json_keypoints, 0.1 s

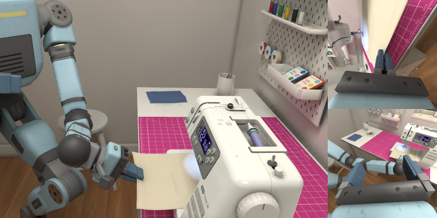R 474 -99 1066, 28 93 -21, 94 -23 26, 94. L 708 76 833, 60 65 -47, -32 -35 -88, 2. Camera 1145 -382 1334, -56 70 -44, 77 64 5
{"right": {"points": [440.1, -211.0, 1091.5, 420.6, -86.0, 1051.1, 527.7, -111.7, 1080.7]}, "left": {"points": [636.8, -1.6, 890.1, 705.1, 72.3, 823.7, 711.9, 80.0, 842.9]}}

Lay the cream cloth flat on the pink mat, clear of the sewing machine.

{"right": {"points": [439.9, -211.1, 1091.7, 420.5, -86.0, 1051.3, 527.5, -111.8, 1080.8]}, "left": {"points": [620.7, -3.7, 923.5, 688.4, 69.4, 855.9, 695.1, 76.6, 873.3]}}
